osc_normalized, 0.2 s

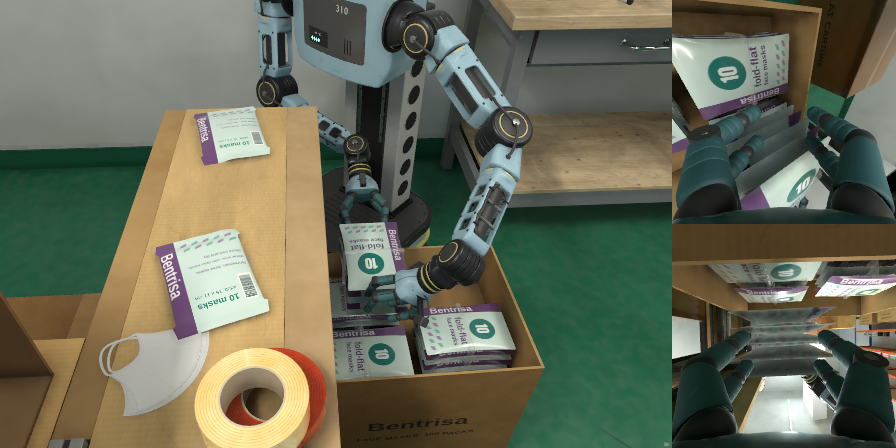R 270 251 514, 63 67 -40, -72 69 2, 70, tips 19 -43 131, 19 43 131, -19 43 131, -19 -44 131. L 448 436 523, 27 -57 -78, 58 -55 60, 47, tips 19 32 131, 19 -32 131, -19 -32 131, -19 32 131. Camera 1046 828 1397, -56 -49 -67, -66 75 1

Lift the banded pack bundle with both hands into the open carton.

[0.005, 0.001, -0.113, 0.000, 0.000, 0.000, -0.26, 0.000, 0.000, 0.000, 0.000, 0.000, 0.000, 0.000, 0.000, 0.000, 0.000, 0.009, 0.002, 0.000, -0.001, -0.118, 0.000, 0.000, 0.000, 0.16, 0.000, 0.000, 0.000, 0.000, 0.000, 0.000, 0.000, 0.000, 0.000, 0.000, 0.000, 0.000]
